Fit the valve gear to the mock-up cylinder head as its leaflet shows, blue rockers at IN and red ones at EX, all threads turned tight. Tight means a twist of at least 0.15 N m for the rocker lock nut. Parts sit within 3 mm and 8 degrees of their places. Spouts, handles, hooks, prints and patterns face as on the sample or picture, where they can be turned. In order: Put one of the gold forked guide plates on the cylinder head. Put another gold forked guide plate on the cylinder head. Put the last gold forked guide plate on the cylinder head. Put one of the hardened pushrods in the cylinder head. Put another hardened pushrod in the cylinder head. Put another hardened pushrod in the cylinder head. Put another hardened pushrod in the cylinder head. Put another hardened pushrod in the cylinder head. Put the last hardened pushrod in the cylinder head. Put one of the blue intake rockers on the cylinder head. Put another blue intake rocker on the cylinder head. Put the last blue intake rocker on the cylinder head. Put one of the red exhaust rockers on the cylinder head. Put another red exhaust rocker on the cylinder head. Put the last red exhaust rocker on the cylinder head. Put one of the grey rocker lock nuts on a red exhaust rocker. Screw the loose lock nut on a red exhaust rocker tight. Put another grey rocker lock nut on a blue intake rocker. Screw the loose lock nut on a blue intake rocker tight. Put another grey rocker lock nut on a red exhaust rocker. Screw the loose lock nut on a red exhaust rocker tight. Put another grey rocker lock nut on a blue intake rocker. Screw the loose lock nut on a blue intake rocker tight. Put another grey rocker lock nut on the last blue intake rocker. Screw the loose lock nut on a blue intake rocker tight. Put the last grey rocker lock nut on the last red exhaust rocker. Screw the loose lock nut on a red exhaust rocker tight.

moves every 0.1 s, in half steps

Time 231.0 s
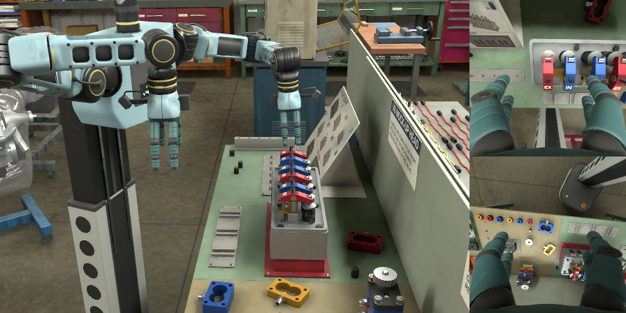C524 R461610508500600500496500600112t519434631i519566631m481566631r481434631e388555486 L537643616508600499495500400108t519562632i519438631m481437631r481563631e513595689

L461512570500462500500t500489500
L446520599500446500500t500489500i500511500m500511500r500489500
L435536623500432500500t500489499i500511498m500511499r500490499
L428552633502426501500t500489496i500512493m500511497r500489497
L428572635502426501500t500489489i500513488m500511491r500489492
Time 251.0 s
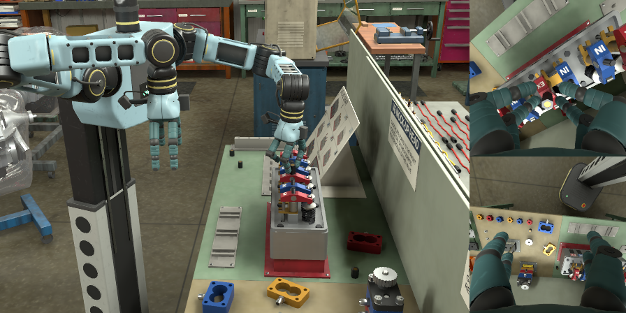C524 R461610508500600500496500600112t519434631i519566631m481566631r481434631e388555486 L531651578493600506560500580026t519521609i519479609m481480631r481520631e522597650

hold
Lm500509500r500491500
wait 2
Lm500507500r500495500
Lm500511498r500492498
Lm500512497r500488497
Lm500515496r500485496
Lm500516494r500484494
Lm500518492r500482492
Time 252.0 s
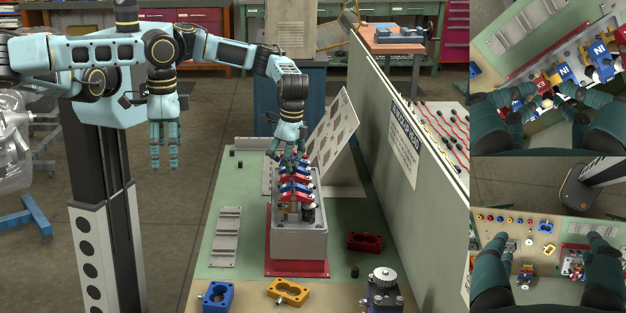C524 R461610508500600500496500600112t519434631i519566631m481566631r481434631e388555486 L531650578494600505561500580026t519521609i519479609m481486633r481514633e522597650

hold
hold
L500502506500530500500
L505502510500562500500
L511500512500600500500
L515500513500628500500
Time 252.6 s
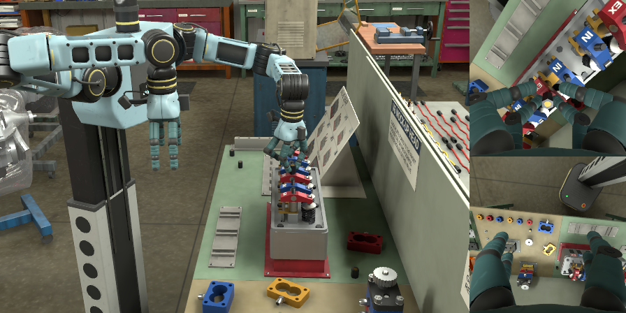C524 R461610508500600500496500600112t519434631i519566631m481566631r481434631e388555486 L532651579496600507584500555026t519521609i519479609m481486633r481514632e522596650

L518500509500646500500
L521502506500654500500
L523502500500656500500
L520502495500658500500
L519500491500658500500
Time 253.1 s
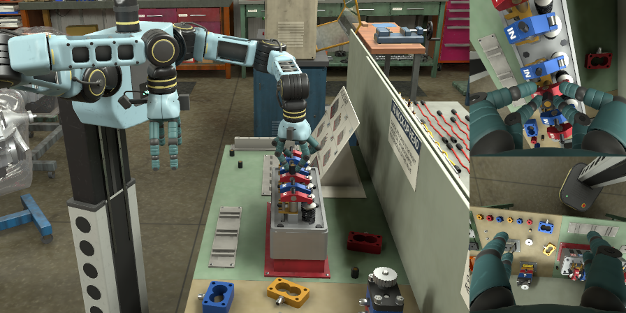C524 R461610508500600500496500600112t519434631i519566631m481566631r481434631e388555486 L537651579504600507589500454026t519521609i519479609m481486632r481514632e523593651

L516500488501658498500
L511500482501658498500
L507500481501658498500
L502500480500658500500
L498502479500658500500
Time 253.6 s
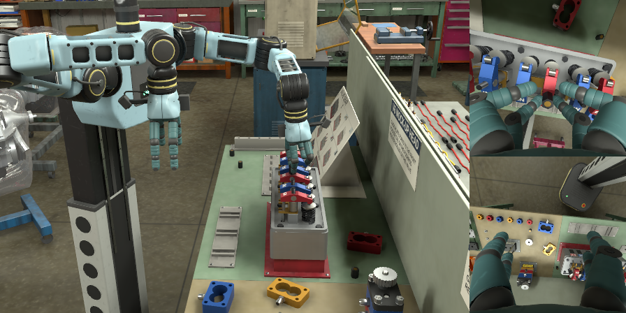C524 R461610508500600500496500600112t519434631i519566631m481566631r481434631e388555486 L539651575508600500501500400026t519521609i519479609m481486632r481514632e523591650

L493502479500658500500
L487500482498658499500
L484500485498658499500
L481500488498658501500
L478500491499658502500
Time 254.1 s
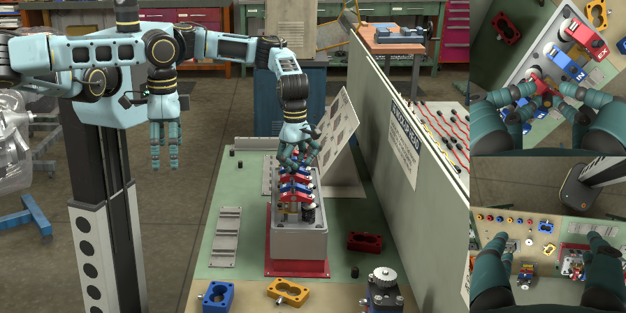C524 R461610508500600500496500600112t519434631i519566631m481566631r481434631e388555486 L537651571504600493412500452026t519521609i519479609m481486632r481514632e523590650

L476500497500656500500
L475500501498656499500
L475500507498658501500
L476500512499658502500
L479500515499654502500
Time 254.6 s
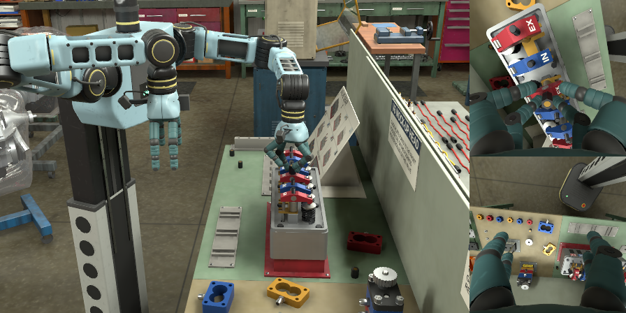C524 R461610508500600500496500600112t519434631i519566631m481566631r481434631e388555486 L532651571495600493416500555026t519521609i519479609m481486633r481513632e523590651

L485500516500638500500
L489500518500614500500
L492500512500576500500
hold
hold
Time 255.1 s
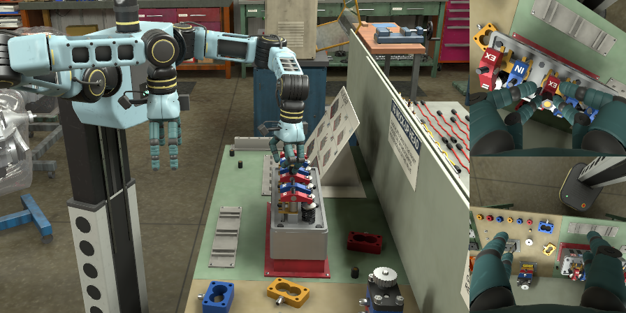C524 R461610508500600500496500600112t519434631i519566631m481566631r481434631e388555486 L530651573492600497464500593026t519521609i519479609m481486632r481513632e523589650

hold
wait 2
Lm500492500r500507500
Lm500489500r500511500
hold
L499500504m500494500r500506500
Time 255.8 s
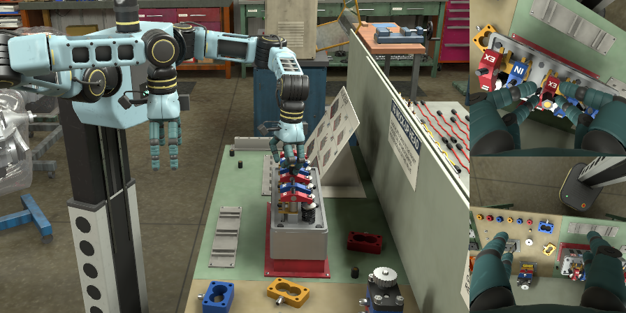C524 R461610508500600500496500600112t519434631i519566631m481566631r481434631e388555486 L530651573492600497465500594026t519521609i519479609m481478632r481522632e523589650

Lm500501499r500499499
Lm500504499r500497499
Lr500497499
hold
hold
L501498498500472500500r500499500
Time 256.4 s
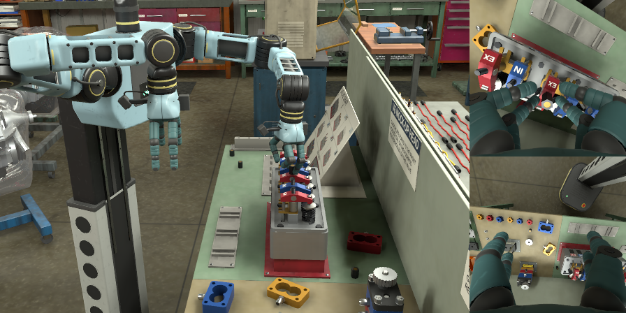C524 R461610508500600500496500600112t519434631i519566631m481566631r481434631e388555486 L530651573492600497465500593026t519521609i519479609m481480632r481520631e523589650

L504496493500440500500
L507496490500400500500
L512498487500372500500
L515498490498356499500e501498498
L519500493498348499500e501498498
